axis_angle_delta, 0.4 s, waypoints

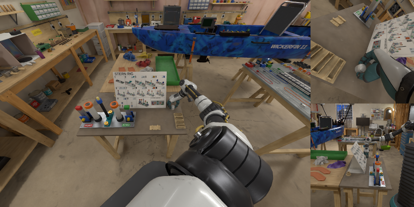R 388 -552 882, 0 0 -100, 65 76 0, 25, tips 15 26 125, 24 66 126, 6 66 125, -10 41 66, -21 39 60. Base. Head -41 47. Camera 51 -59 1546, 51 -45 -73, -66 -75 0

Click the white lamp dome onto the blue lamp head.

position: 0.0 0.0 0.0; gripper: 0.7; thumb: 0.2 2.1 -0.6; index: -0.1 -1.0 -0.3; middle: 0.0 -0.7 -0.3; ring: 0.0 0.0 -0.4; little: 0.1 0.0 -0.3
base: 0.0 0.0 0.0
head: 0.2 0.0
